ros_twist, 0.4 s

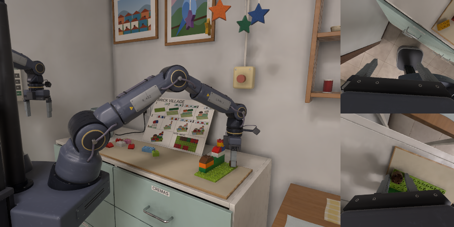R 396 -674 35, 0 0 -100, -100 0 0, 40. L 358 259 213, 0 0 -100, 0 -100 0, 110. Base. Camera -544 -595 400, 96 21 -17, 21 -98 0

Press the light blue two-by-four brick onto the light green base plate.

right_twist: {linear: {x: 0.012, y: 0.043, z: 0.216}, angular: {x: 0.00, y: 0.00, z: -0.02}}
right_gripper: {position: 0.040}
left_twist: {linear: {x: 0.000, y: 0.000, z: 0.000}, angular: {x: 0.00, y: 0.00, z: 0.00}}
left_gripper: {position: 0.110}
cmd_vel: {linear: {x: 0.000, y: 0.000}, angular: {z: 0.000}}
